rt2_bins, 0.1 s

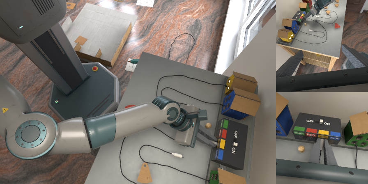R 852 124 52, 72 29 -63, 37 -93 0, 11. L 419 419 272, 46 -58 -67, -74 -67 7, 128. Base. Camera 717 -119 701, -28 30 -91, 74 67 -1

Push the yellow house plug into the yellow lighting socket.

0 128 128 128 129 128 128 199 128 128 128 128 128 128 0 128 128 128
